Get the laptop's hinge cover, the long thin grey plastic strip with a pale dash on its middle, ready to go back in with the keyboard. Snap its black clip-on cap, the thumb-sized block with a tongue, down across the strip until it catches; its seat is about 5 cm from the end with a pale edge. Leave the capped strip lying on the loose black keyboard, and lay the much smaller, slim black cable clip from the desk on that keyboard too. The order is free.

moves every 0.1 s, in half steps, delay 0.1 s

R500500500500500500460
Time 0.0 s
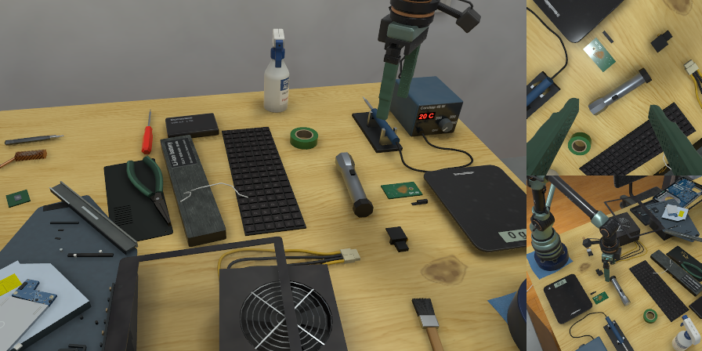C538 R555594424500600500444500417080

R490502502500500500460
R473504502503502501460
R447506501506502504500
R423508502507504506500
R405512498507504506467
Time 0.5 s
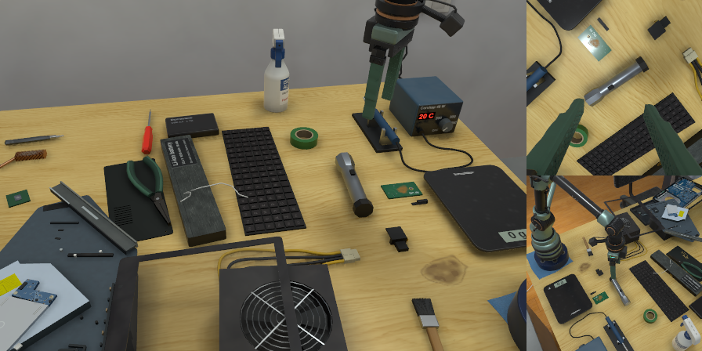C538 R547595424498600502443501418053

R395512493507504508500
R392512486508504510500
R389512478506506510500
R390512471504506511500
R391512467504504511500
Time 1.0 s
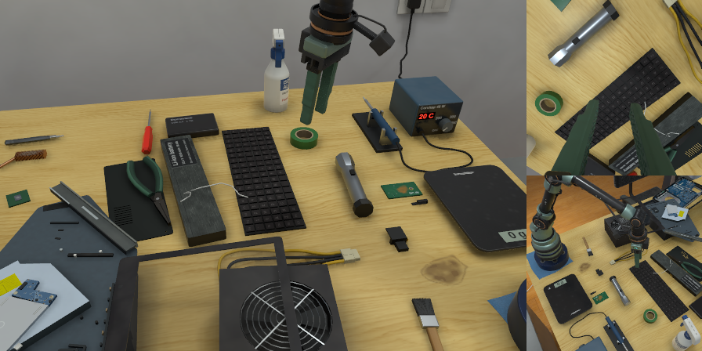C538 R518599420491599507439500421035

R395512461504504511500
R397510454502504512500
R397510450502504512500
R399510444501504513500
R403510439501504513500
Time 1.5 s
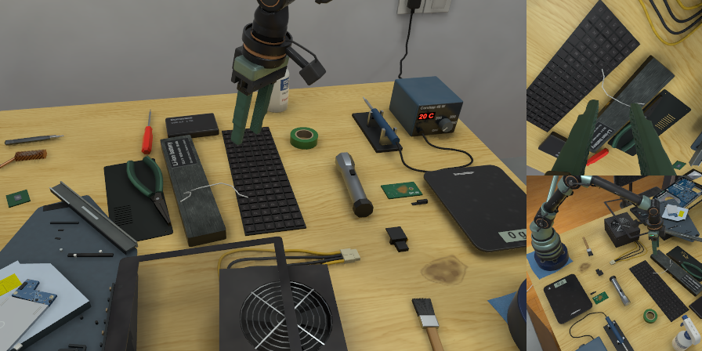C538 R491602408481598510437496423035

R407510435501502513500
R409510430499502513500
R412510427498504511500
R416510425496504512500
R420512421496502512500
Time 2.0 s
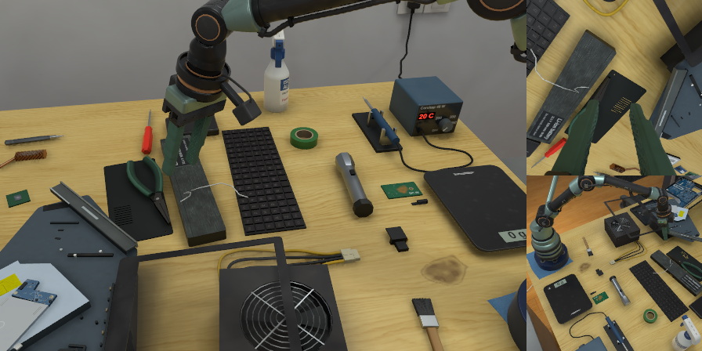C538 R466605390472595509435488425035

R426518424495502510500
R431524432497502508500
R446528450496502506500
R466528472
R480520488
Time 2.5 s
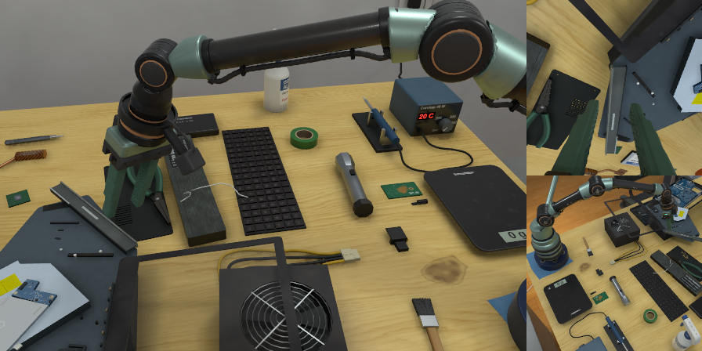C538 R450611373466594506435481427035

hold
hold
R500500500
R498512501500498500500
R496524501501498497500
R494536502500498496500
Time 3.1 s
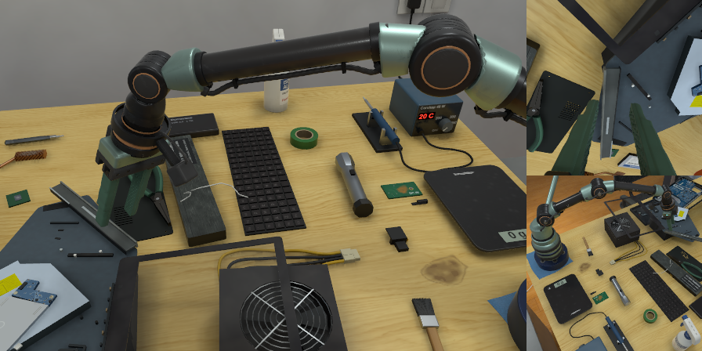C538 R448614372465594506435480427035

R493542503
R490536502499500498500
R492524501
R496512501
hold
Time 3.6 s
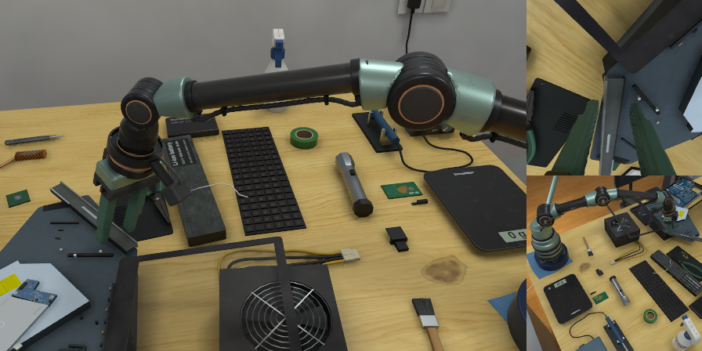C538 R446623373467594505435482426035

hold
R500500500
R500500500500500500465
hold
hold
hold
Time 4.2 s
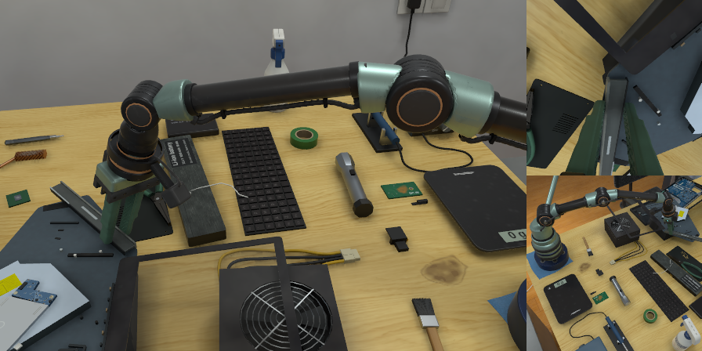C538 R446623373467594505435482426021

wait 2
R502484499
R509468501
R530460516500504500500
R552460534498510501500
R571476546498518501500
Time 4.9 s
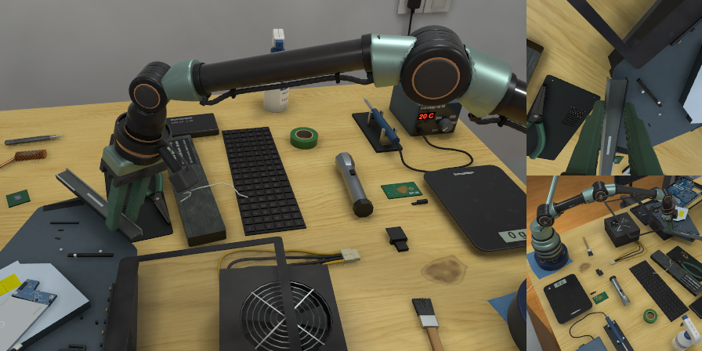C538 R450617375467594506433481428021

R582498556498520501500
R591510559497522499500
R596514560497524499500
R596514555498524501500
R599516552498524501500
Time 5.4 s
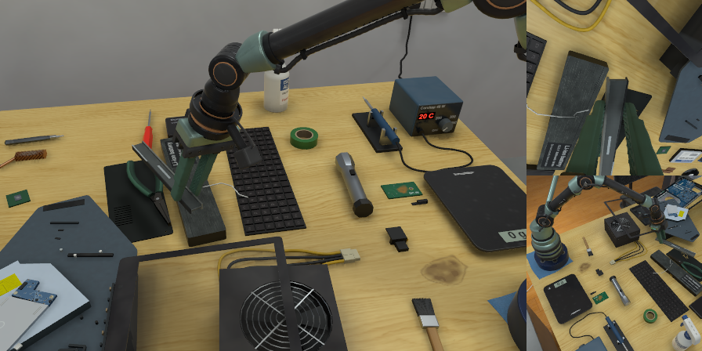C538 R473616390467594511421479443021

R600516547498524501500
R599518541498524501500
R601526538497522499500
R597536535499518498500
R583550532500514500500
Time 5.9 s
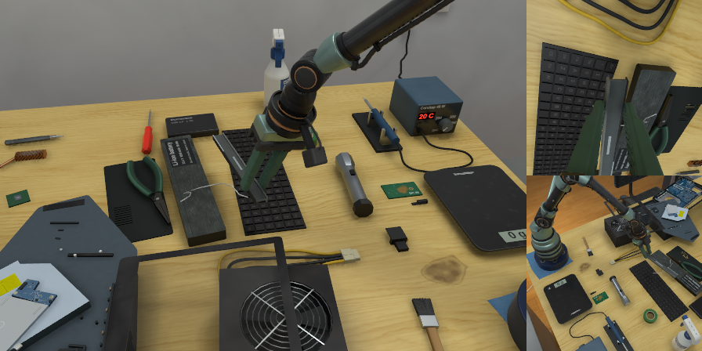C538 R499622402468594516411476461021

R564558527502508499500
R545550521
R527534515501502497500
R514518508
R505506502
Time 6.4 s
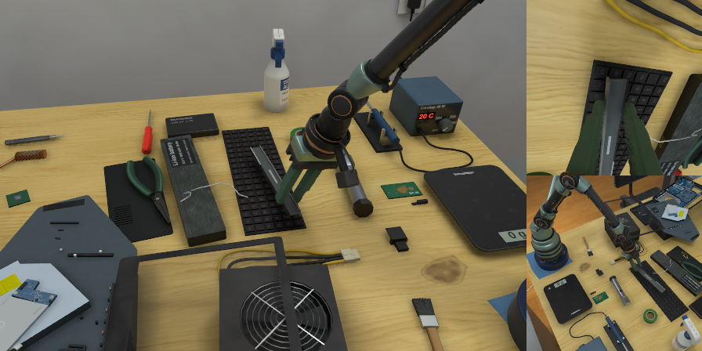C538 R512634407470594519409478466021

hold
hold
R501510502500498500500
R501520502
R499520503
R499516503
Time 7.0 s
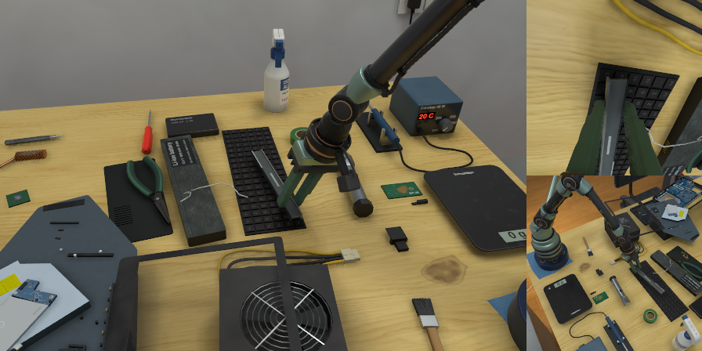C538 R512636407470594519409478465021

R501510502500498500500
hold
R500500500500500500500
hold
R500500500500500500510
R500500500500500500509
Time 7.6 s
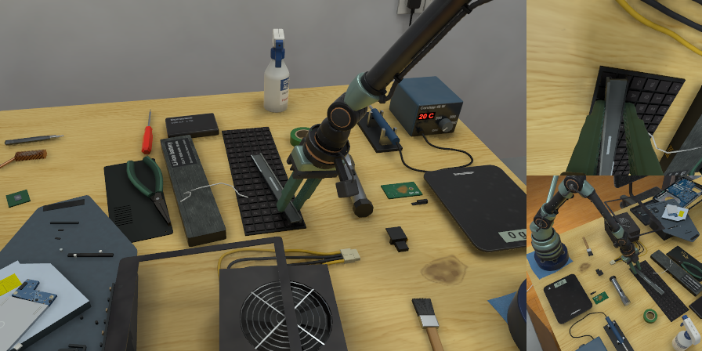C538 R512639408470594519409478465021

hold
hold
R502498499
R504484499
R508470499500498500500
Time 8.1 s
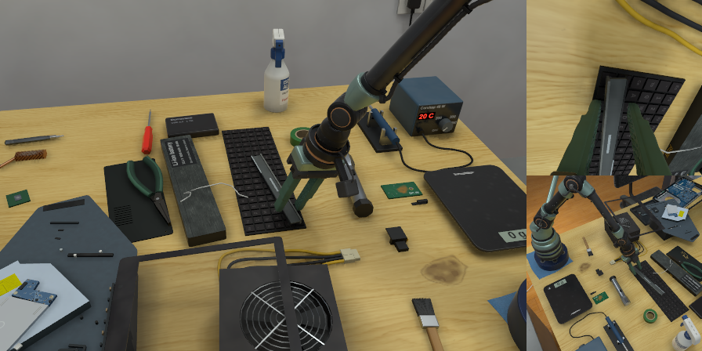C538 R512638408470594519409478465030

R526454505504488494500
R546448512506476487500
R568460521507462480500
R584480528510450475500
R591494531509442473500
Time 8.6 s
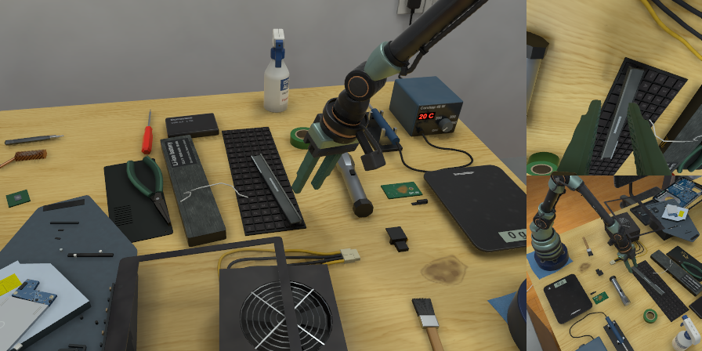C538 R522628410475595518415488449030

R594502528505440474500
R594504522503442475500
R593504518500440478500
R590504512498440479500
R591504508495438481500
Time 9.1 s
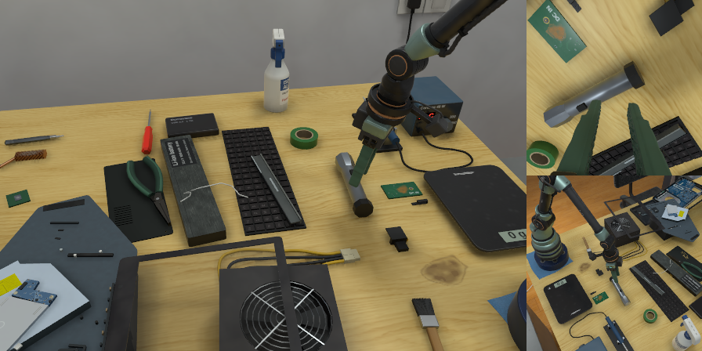C538 R546627416488599513454506411030

R589504502494438483500
R587508497492440486500
R583516494491444488500
R571524494491454493500
R550528496494472496500
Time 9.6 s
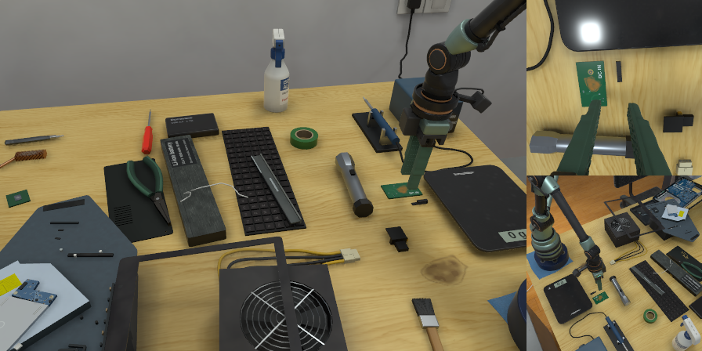C538 R569629417498600503509503400030

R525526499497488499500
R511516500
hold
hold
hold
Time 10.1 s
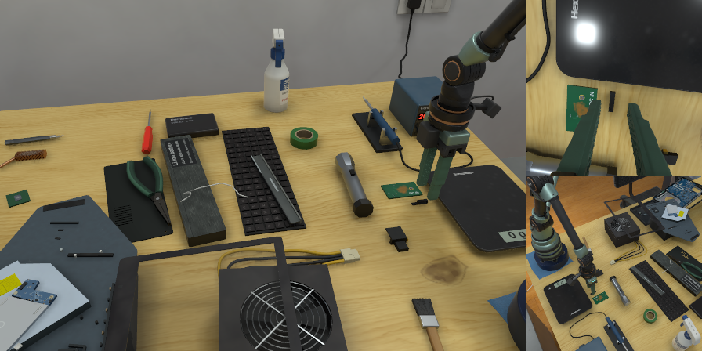C538 R577634416500600500523500403030

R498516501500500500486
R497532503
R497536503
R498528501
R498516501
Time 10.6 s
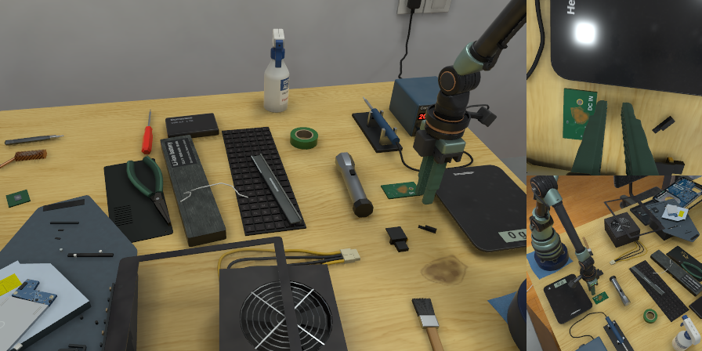C538 R576640417500600500523500403016

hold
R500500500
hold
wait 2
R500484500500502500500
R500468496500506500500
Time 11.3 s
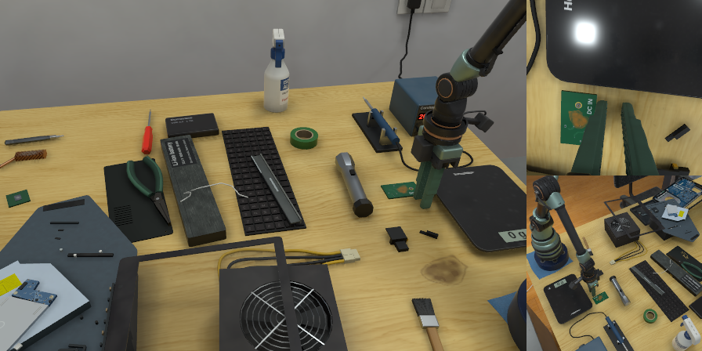C538 R576642417500600500523500403016

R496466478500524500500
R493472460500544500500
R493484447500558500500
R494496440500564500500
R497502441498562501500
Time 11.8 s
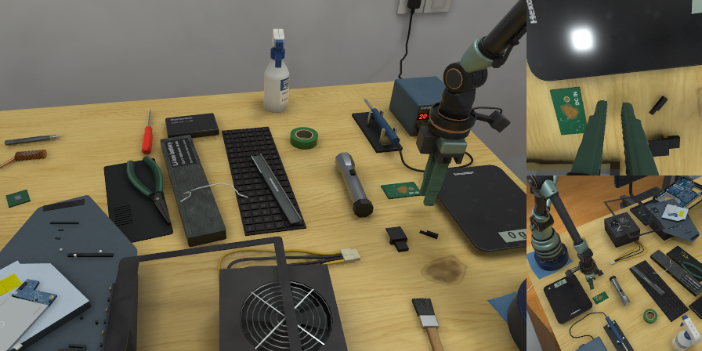C538 R575634409500600500493500400016

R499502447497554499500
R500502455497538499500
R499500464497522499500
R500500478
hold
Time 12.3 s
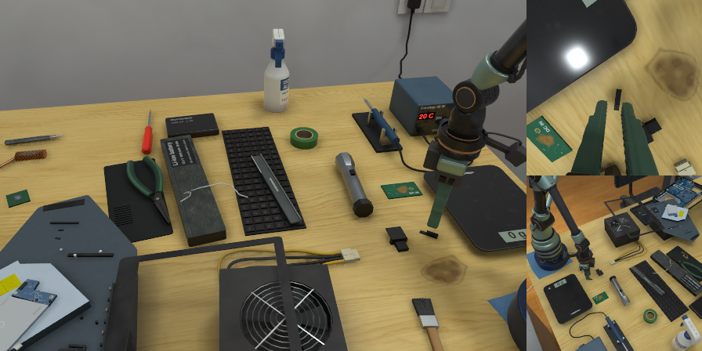C538 R575635396500600499453500412016

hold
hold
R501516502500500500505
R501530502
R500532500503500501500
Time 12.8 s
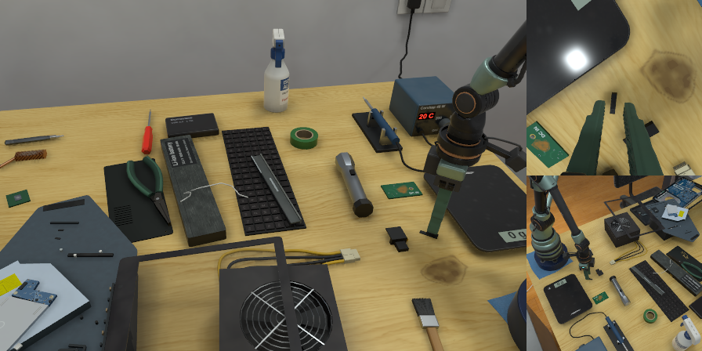C538 R575637395501600499452500412021

R500526500
R500516500
hold
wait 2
R500500500500500500479
hold
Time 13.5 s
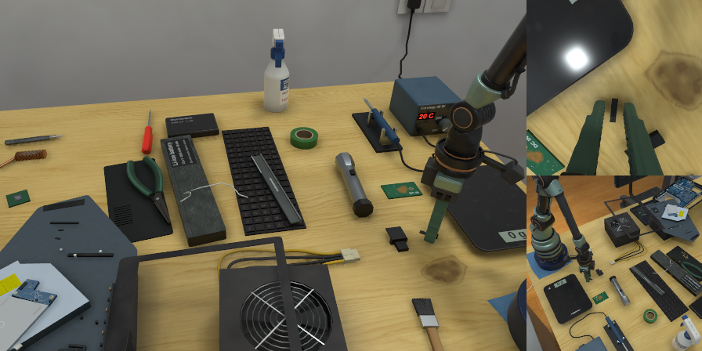C538 R575642395500600500452500412021

hold
hold
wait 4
R500484500
R498462501
R488440507497500499500
